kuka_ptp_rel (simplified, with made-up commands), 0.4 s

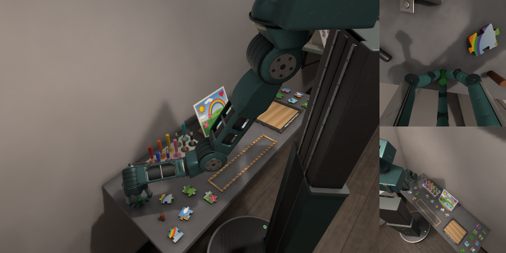R joints -14 21 65 -39 -75 -101, 521 41 31, 1 0 -100, -53 85 -1, 15, tips 0 -15 153, 14 8 153, -14 8 153. Torso joints 786. Base. Camera 204 564 873, 12 -76 -64, -99 -11 -7

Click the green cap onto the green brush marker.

PTP_REL {A1 -0.01, A2 0.05, A3 -0.10, A4 -0.01, A5 0.02, A6 0.03}
GRIP(0.0)
SET_thumb({thumb_x 0.0, thumb_y 10.6, thumb_z -6.2})
SET_index({index_x -14.0, index_y -7.5, index_z -9.1})
SET_middle({middle_x 13.7, middle_y -8.3, middle_z -9.2})
